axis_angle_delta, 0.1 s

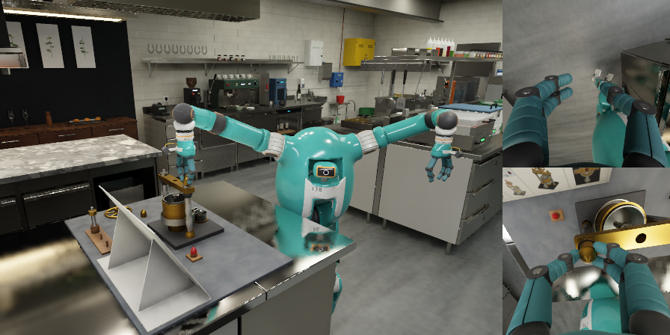R 403 -615 263, -1 0 -100, -89 -46 1, 15, tips 0 -16 145, 12 17 146, -12 14 146. L 364 385 217, -1 0 -100, 27 -96 0, 40, tips 0 29 145, 12 -28 146, -12 -28 146. Base. Camera 1547 -526 658, -95 12 -30, 12 99 0

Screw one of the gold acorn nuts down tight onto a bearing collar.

right position: 0.1 -0.2 0.1; rotation: -0.02 0.00 -1.00 25.5; gripper: 0.0; thumb: 0.0 2.5 -1.3; index: 0.0 -2.0 -0.9; middle: 0.0 -1.6 -0.7
left position: 0.0 0.0 0.0; gripper: 4.0; thumb: 0.0 0.0 0.0; index: 0.0 0.0 0.0; middle: 0.0 0.0 0.0
base: 0.0 0.0 0.0
